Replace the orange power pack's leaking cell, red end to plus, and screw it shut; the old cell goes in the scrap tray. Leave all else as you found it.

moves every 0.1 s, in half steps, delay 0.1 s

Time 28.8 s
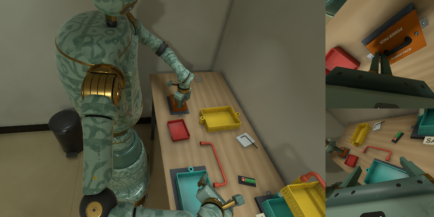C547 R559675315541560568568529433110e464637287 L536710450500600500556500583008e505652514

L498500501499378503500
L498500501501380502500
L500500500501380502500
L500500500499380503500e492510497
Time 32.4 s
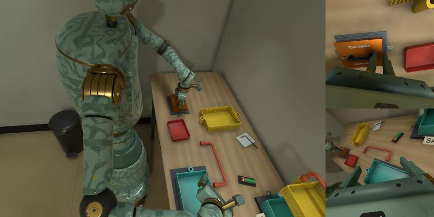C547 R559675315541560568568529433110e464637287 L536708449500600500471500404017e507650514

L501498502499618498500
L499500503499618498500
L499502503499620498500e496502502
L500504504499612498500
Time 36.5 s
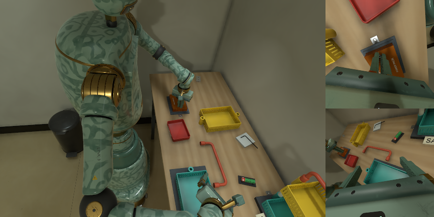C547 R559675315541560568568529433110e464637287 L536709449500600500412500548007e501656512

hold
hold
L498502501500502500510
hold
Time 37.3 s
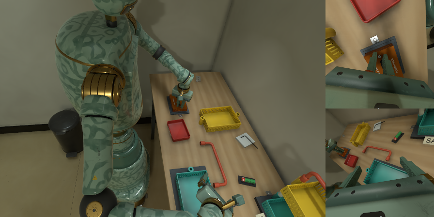C547 R559675315541560568568529433110e464637287 L536710450500600500412500548017e501657512

L500494496499594498500
L500492496499616498500e504496498
L504490498501620497500e505496497
L504492500501622497500e507494501
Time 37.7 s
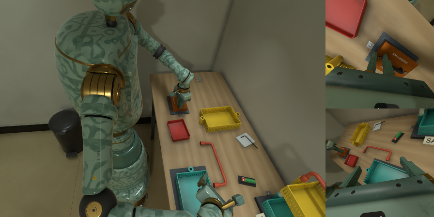C547 R559675315541560568568529433110e464637287 L536708449500600500463500593017e502656512

L500494500499620498500e506494504
L498496501499620498500
L498500501499620498500
L501500502501620497500
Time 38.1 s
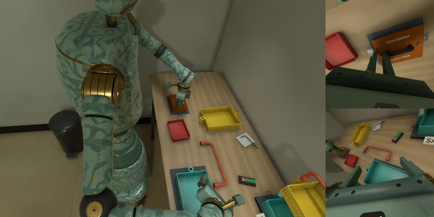C547 R559675315541560568568529433110e464637287 L536707449500600500549500587017e503654513

L501500502501620497500e502498499
L500498500502620499500
L499500498500620500500
L500500500499618498500
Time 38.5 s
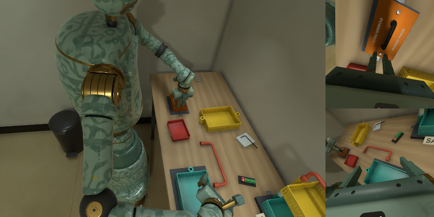C547 R559675315541560568568529433110e464637287 L536707449500600500599500516017e504653513

L498500501499620498500e498500501
L498498501501620497500
L500498500499620498500
L500500500499620498500
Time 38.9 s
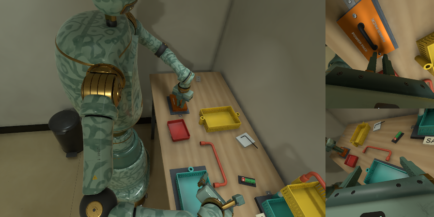C547 R559675315541560568568529433110e464637287 L536708449500600500574500433017e505653513

L501500502499620498500
L500498500499620498500e500500500
L500498500499620498500
L497500499499620498500
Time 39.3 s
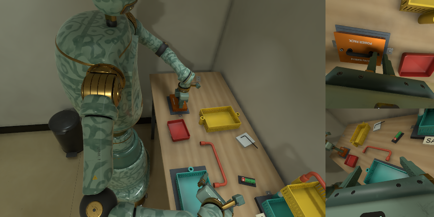C547 R559675315541560568568529433110e464637287 L536707449500600500494500400017e505652513

L500500500501620497500
L501500502499618498500
L499500503499620498500e497500504
L498500505499622498500
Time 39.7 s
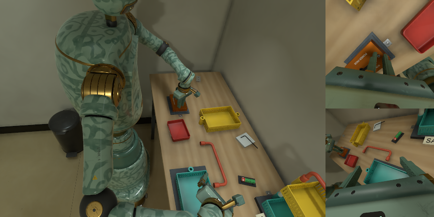C547 R559676315541560568568529433110e464637287 L536708449500600500418500443017e506651514

L497502504499610498500
L499508503499570498500
L501514502500526500500
hold
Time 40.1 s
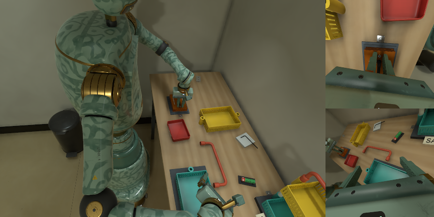C547 R559675315541560568568529433110e464637287 L536709450500600500400500504017e506651515

L498502501500500500483
hold
hold
L500500500
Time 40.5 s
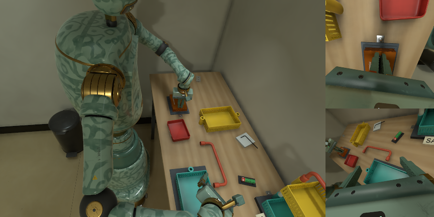C547 R559675315541560568568529433110e464637287 L536710450500600500400500505008e505651514

L500500500500490500500
L500500500500450500500
L500500500501406502500e495508498
L500500500501384502500
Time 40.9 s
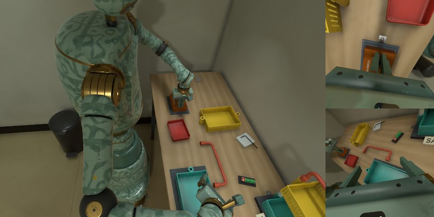C547 R559675315541560568568529433110e464637287 L536710450500600500402500479008e505651514

L500500500500382500500
L500500500500380500500
L500500500499380503500e494508496
L498500501499380503500
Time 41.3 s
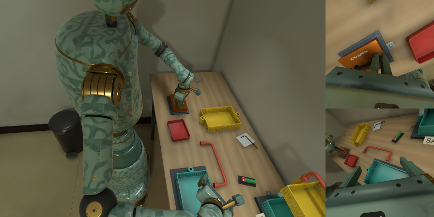C547 R559675315541560568568529433110e464637287 L536710450500600500454500411008e504652514

L498500501501378502500
L498500501501380502500
L498500501501380502500e494508496
L498500501501382502500
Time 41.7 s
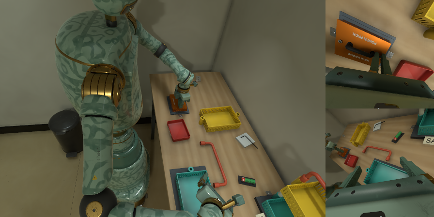C547 R559675315541560568568529433110e464637287 L536710450500600500542500409008e503654514

L498500501499382503500
L497500499499378503500
L499502498498378501500e492510497
L500502500499378503500
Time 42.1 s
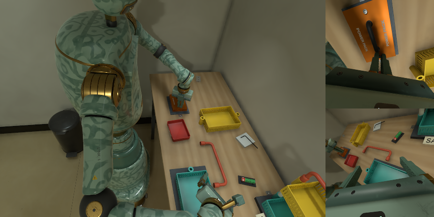C547 R559675315541560568568529433110e464637287 L536709450500600500597500475008e503655513

L500502500499380503500
L500502500501380502500e493508494
L500502500501382502500
L500502500501380502500
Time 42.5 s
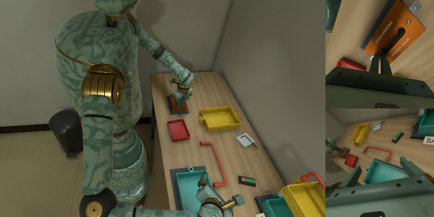C547 R559675315541560568568529433110e464637287 L536709450500600500580500560008e501656512

L500502500501378502500
L500502500498382501500e491510495
L500502500498378501500
L500502500498380501500
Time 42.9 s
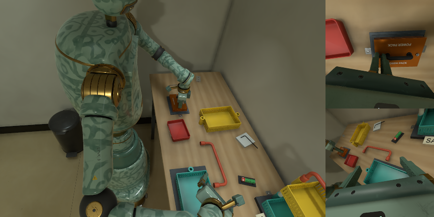C547 R559676315541560568568529433110e464637287 L536709450500600500502500600008e500657511

L500502500501380502500
L499502503501380502500e491510495
L499502503499388503500
L499502503498428501500
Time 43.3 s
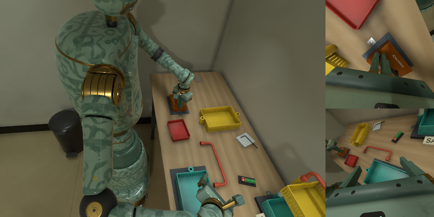C547 R559676315541560568568529433110e464637287 L536709449500600500424500565007e499659511

L499502503500476500500
hold
hold
L499502503500500500510
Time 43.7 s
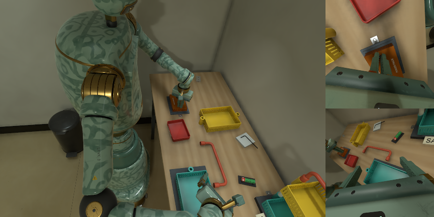C547 R559676315541560568568529433110e464637287 L536709449500600500412500547007e499659511

hold
L500500500
hold
L499498498500508500500
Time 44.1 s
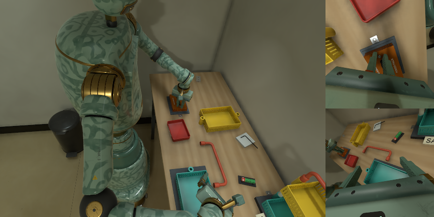C547 R559675315541560568568529433110e464637287 L536710450500600500412500547017e498660511

L501496497500550500500
L500492496499596498500
L500492496501616497500e506494499
L499492498501618497500e504496500
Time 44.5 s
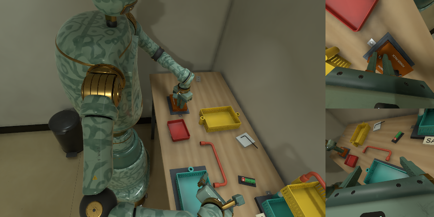C547 R559675315541560568568529433110e464637287 L536709449500600500443500582018e500659511

L505492502499620498500e506494504
L503494501499620498500e506494504
L498496501499620498500
L497498499501620497500
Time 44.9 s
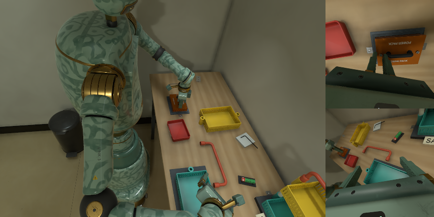C547 R559676315541560568568529433110e464637287 L536707449500600500529500596017e501657511

L500500500501620497500
L501500502499618498500e502498499
L498500501500620500500
L498500501499620498500
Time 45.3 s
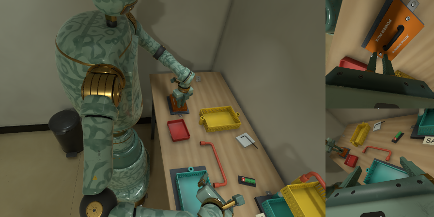C547 R559675315541560568568529433110e464637287 L536707449500600500593500538017e502656512

L500500500499620498500
L500500500501620497500e502500499
L500498500501620497500
L500498500499620498500
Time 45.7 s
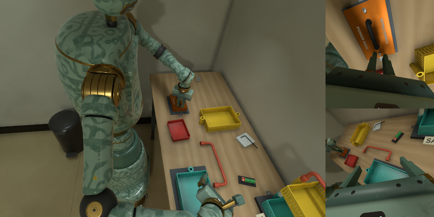C547 R559676315541560568568529433110e464637287 L536708449500600500587500451017e502655512

L500500500499620498500
L500500500499620498500
L500500500499620498500e498500501
L498498501499620498500
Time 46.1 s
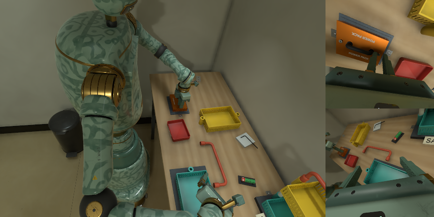C547 R559675315541560568568529433110e464637287 L536708449500600500516500401017e504654512

L498498501499620498500
L500500500499620498500
L501500502501620497500
L499500503499618498500e499500503
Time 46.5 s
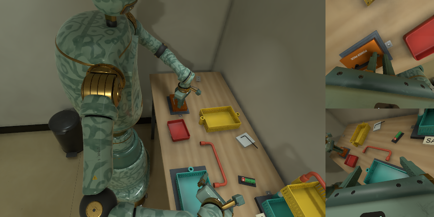C547 R559675315541560568568529433110e464637287 L536708449500600500433500426017e504653513

L497500504499620498500
L498502505499612498500
L500508504499570498500
L501514502
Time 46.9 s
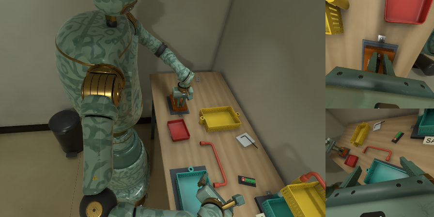C547 R559675315541560568568529433110e464637287 L536708450500600500400500499017e504653514

L500510500
L499502498500500500483
hold
hold
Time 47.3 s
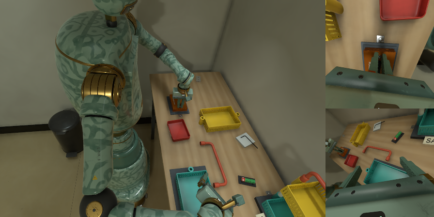C547 R559675315541560568568529433110e464637287 L536710449500600500400500504008e503654513

hold
L501498502500490500500
L501498502500450500500e495506498
L500498500501406502500
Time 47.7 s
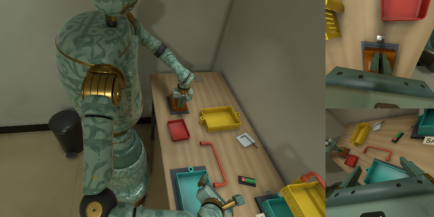C547 R559676315541560568568529433110e464637287 L536710450500600500400500497008e504654513

L498498501501384502500
L498498501501380502500
L498498501501380502500e492508497
L498498501501380502500
